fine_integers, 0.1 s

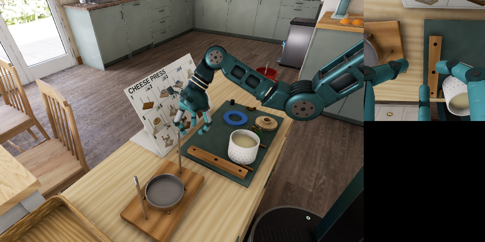R 555 -116 165, 0 1 -100, -87 -50 -1, 45, tips 0 -36 152, 24 14 152, -25 14 151. Base. Camera 542 436 626, 7 -79 -61, -100 -7 -3
55502,-11566,16475,-27109,15665,15,4507,0,-3609,15214,2431,1403,15172,-2456,1418,15149,0,0,0

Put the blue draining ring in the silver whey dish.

52107,-15817,15289,-27150,15683,57,4134,0,-3138,15196,2488,1481,15179,-2508,1492,15155,-19,0,-2
